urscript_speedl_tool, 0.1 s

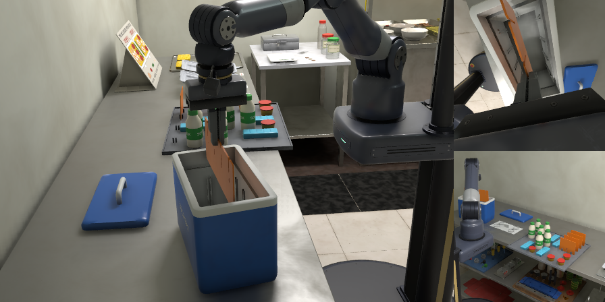R -34 364 920, -2 100 5, -97 0 -25, 2. Base. Camera 629, -2 39 92, 100 4 0

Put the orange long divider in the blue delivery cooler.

speedl(in_tool([0.008, -0.003, 0.042, 0.00, 0.00, 0.00]), a=5)
rq_move(254)
set_base([0.000, 0.000, 0.00])
